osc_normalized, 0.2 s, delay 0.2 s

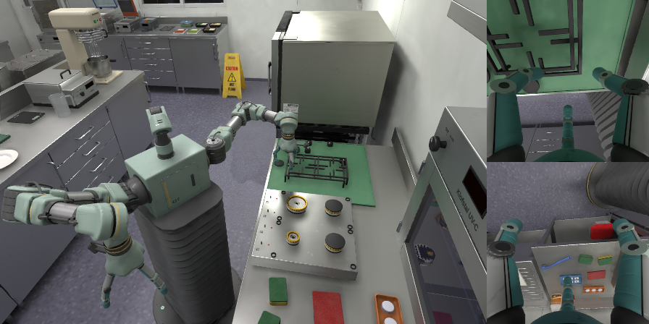R 416 -345 353, 0 0 -100, 0 100 0, 142, tips 0 -82 147, 71 41 147, -71 41 147. L 168 575 122, 1 0 -100, 87 -49 0, 86, tips 0 51 146, 44 -25 146, -44 -25 146. Base. Camera 969 -428 1080, -60 53 -60, 68 73 -5

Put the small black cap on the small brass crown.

[0.000, 0.000, 0.000, 0.000, 0.000, 0.000, -1.00, 0.000, 0.000, 0.000, 0.000, 0.000, 0.000, 0.000, 0.000, 0.000, -0.214, 0.121, -0.075, 0.009, 0.000, 0.013, -0.22, 0.000, 0.000, 0.000, 0.000, 0.000, 0.000, 0.000, 0.000, 0.000, 0.000, 0.000, 0.000]
